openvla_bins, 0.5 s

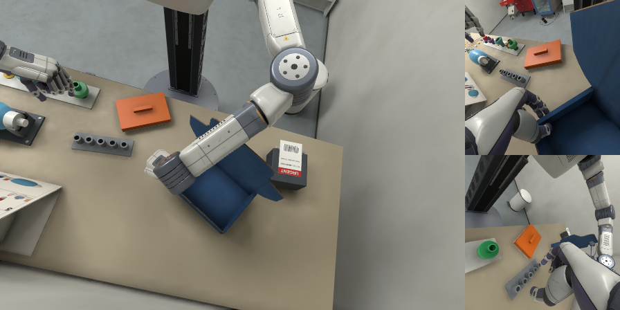R -449 -155 647, -8 59 81, 93 -24 27, 32, tips 15 14 124, 15 79 125, 6 44 75, -10 40 66, -22 39 59. L -176 49 753, 8 41 91, 76 56 -32, 16, tips 15 -31 125, 24 -61 126, 6 -62 125, -10 -40 66, -22 -39 59. Camera 1612, 18 -31 -93

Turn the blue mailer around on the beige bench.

128 128 128 128 128 128 86 128 128 128 128 128 128 128 128 128 128 128 128 128 128 128 128 128 128 128 128 128 0 128 126 128 127 131 128 128 133 128 128 128 128 128 128 128
